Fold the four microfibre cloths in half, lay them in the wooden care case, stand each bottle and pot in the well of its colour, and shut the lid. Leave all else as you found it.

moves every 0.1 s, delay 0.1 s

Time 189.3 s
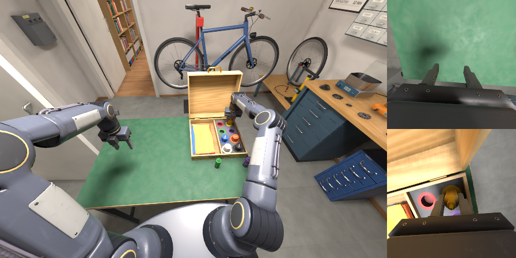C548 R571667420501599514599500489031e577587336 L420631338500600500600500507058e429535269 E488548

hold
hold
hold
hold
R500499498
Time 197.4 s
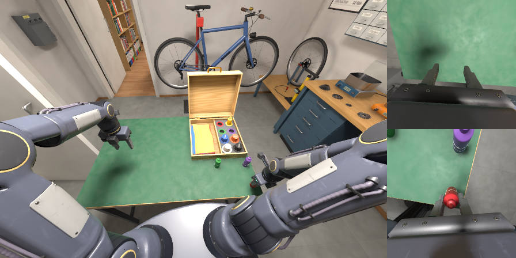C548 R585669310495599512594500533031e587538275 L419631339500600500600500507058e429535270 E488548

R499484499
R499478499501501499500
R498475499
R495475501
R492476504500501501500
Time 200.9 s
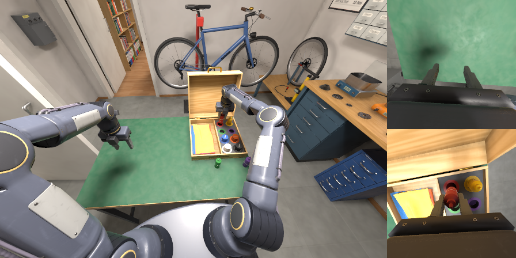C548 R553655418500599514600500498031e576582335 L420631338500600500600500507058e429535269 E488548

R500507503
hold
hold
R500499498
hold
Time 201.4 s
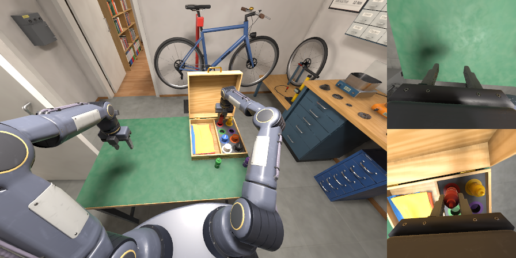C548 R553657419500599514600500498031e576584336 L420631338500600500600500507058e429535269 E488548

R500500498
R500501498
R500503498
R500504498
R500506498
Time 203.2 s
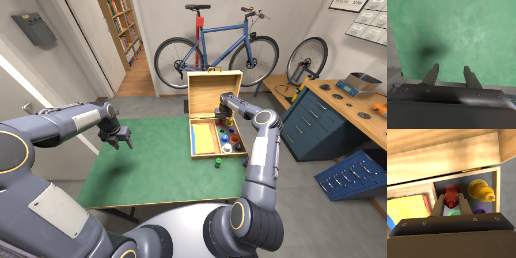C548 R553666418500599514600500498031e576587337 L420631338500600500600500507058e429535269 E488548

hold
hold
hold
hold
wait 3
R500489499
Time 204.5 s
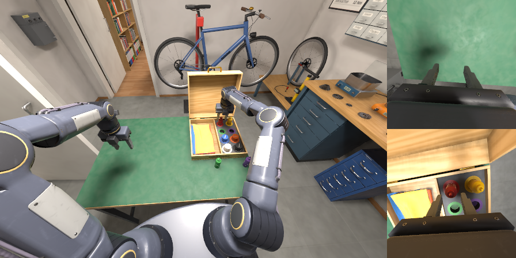C548 R554654414500599513600500498043e579579333 L420631338500600500600500507058e429535269 E488548

R514484455498500500500e525470472
R514493454497500500500e522475472
R514498455497500500500e519478473
R515499456497500500500e518480472
R517499456497500500500
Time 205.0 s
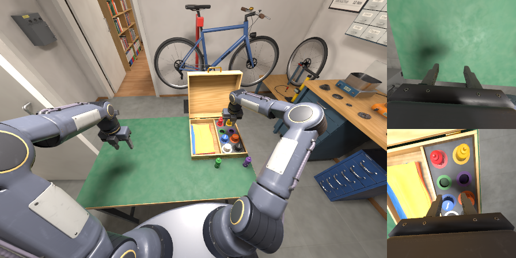C548 R562649390501600509600499498043e591564317 L420631338500600500600500507058e429535269 E488548

R518499455497500500500
R517499455497500500500
R518499455497500500500
R518499456497500500500
R518499456497500501500e505484469
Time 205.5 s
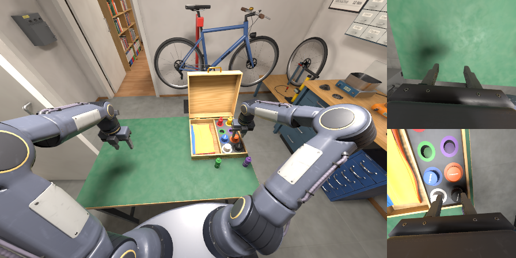C548 R572649366501600504600499498043e595553299 L419631338500600500600500507058e429535270 E488548

R517499457497500501500e503485469
R516500458498500500500e498485471
R514503461498500500500
R513506466
R510509473
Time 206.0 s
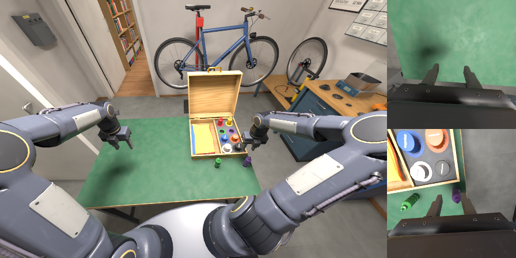C548 R580651345500600501600500498043e594545284 L419631338500600500600500507058e429535270 E488548

R506509480
R503506489
hold
hold
R500499499
R500500499
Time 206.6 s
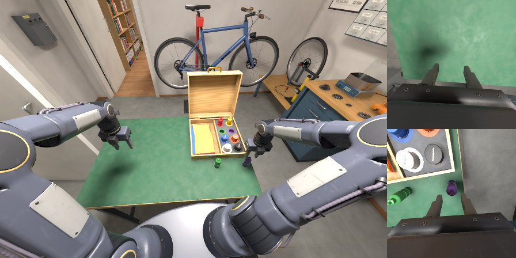C548 R582654340500600500600500498043e594544282 L419631338500600500600500507058e429535270 E488548

R500508499
R500517499
R500522499500500499500
R501523499
R500520499500500500500
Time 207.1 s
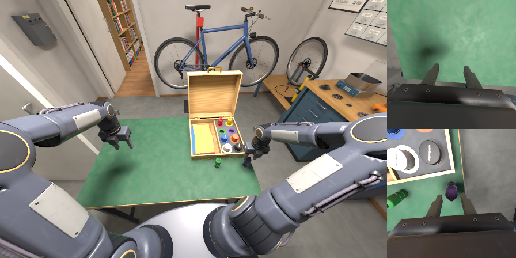C548 R582663340501600500600499498043e597548287 L419631338500600500600500507058e429535270 E488548

R500517499
R500512499
R500508499
hold
R500500499
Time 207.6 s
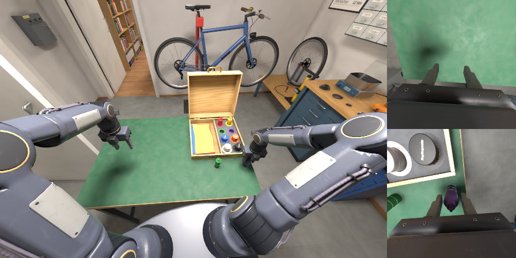C548 R583669340500600500600500498043e600552291 L419631338500600500600500507058e429535270 E488548

hold
hold
R500499499500500500497
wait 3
R499500499500500500497
hold
R500499499500500500497
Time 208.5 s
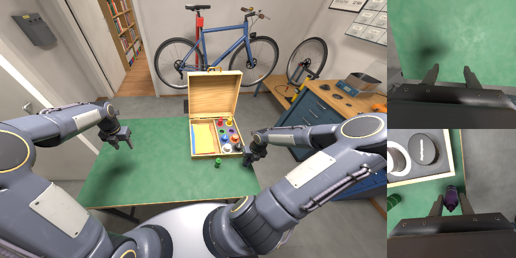C548 R583669340500600500600500498036e600552291 L419631338500600500600500507058e429535270 E488548

hold
R500499499500500500497
hold
R499499499500500500497
hold
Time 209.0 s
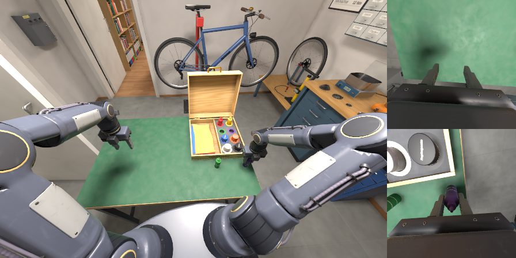C548 R583669340500600499600500498031e600552291 L419631338500600500600500507058e429535270 E488548

hold
R500499499
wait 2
R500491499
R500481499501500500500
R499472499
R499467500e490485482
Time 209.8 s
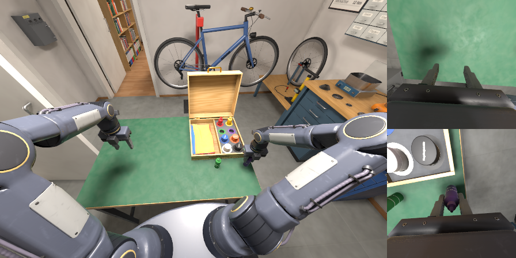C548 R583664340500600500600500498031e597548287 L419631338500600500600500507058e429535270 E488548

R498464507e490488485
R496465514e491491492
R492473523e497500504
R491483530e505509516
R491491536
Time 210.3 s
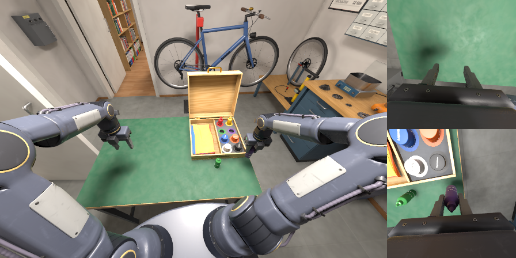C548 R581648348500600500600500498031e595545286 L419631339500600500600500507058e429535270 E488548

R492496539
R491498541
R492498541
R493499541
R493499542e498524533
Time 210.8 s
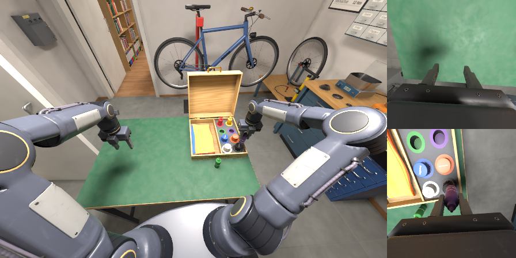C548 R576646370500600500600500498031e596556303 L419631338500600500600500507058e429535269 E488548

R493500544e496527535
R494501545
R495503541
R495505535
R496510526
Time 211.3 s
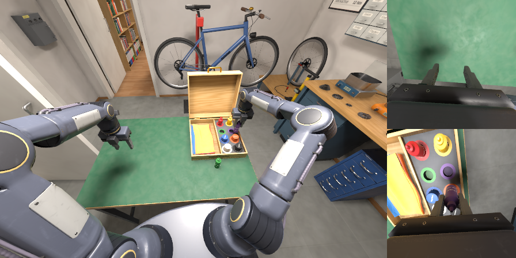C548 R573648393500600499600500498031e591571321 L419631338500600500600500507058e429535269 E488548

R498516518
R499519510
R499519505
R499512502
hold
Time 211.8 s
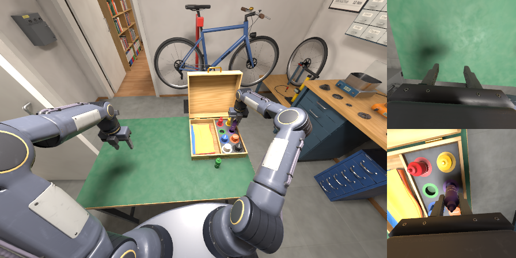C548 R572657401500600500600500498031e589578327 L420631338500600500600500507058e429535269 E488548

hold
hold
hold
R500500498
R499501497
R499503497
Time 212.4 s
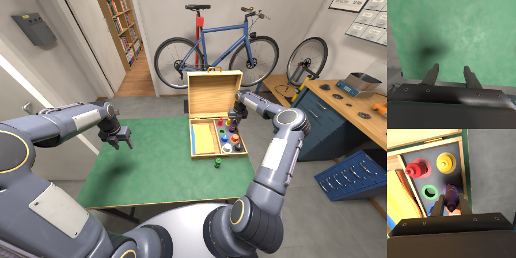C548 R572657401500600500600500498031e589578327 L420631338500600500600500507058e429535269 E488548

R500504498
R500506499
R500507499
R500510499e502508502
R500512499e503509501
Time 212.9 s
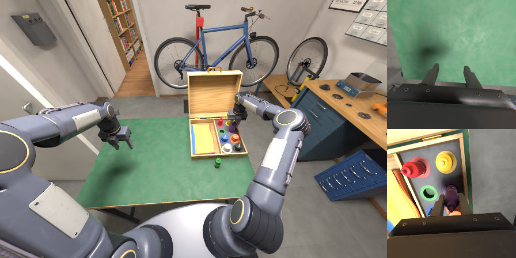C548 R572661401500600500600500498031e590580328 L420631338500600500600500507058e429535269 E488548

R499511499
R499508499
R500505499
R500503498
hold
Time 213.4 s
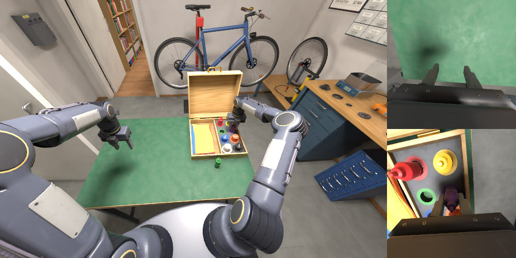C548 R572666401500600500600500498031e590582328 L420631338500600500600500507058e429535269 E488548

hold
hold
R500500499500500500512
hold
hold
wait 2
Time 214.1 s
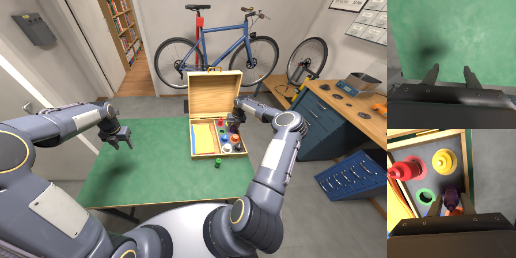C548 R572667401500600500600500498043e590582328 L420631338500600500600500507058e429535269 E488548

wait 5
R499498499
hold
hold
R499499499
hold
R499498499
R500489499
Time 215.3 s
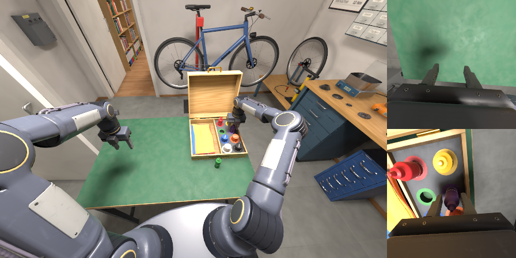C548 R572666401500600500600500498043e590582328 L420631338500600500600500507058e429535269 E488548

R500478498
R499471498
R498469495
R492471481
R485477466e508472477
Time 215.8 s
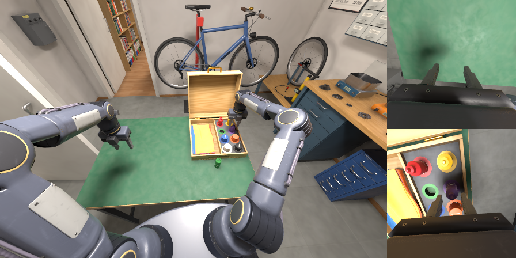C548 R571654399500600500600500498043e590573324 L420631338500600500600500507058e429535269 E488548

R482486459e509474475
R481494458
R480498459
R478499459
R478500459
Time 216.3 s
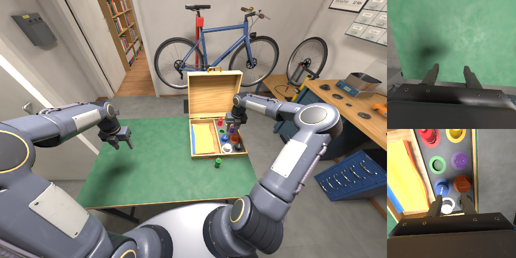C548 R561649378500600501600500498043e592559311 L420631338500600500600500507058e429535269 E488548

R478500459
R478500459
R478500460
R478501461e496488486
R478501461e496489487
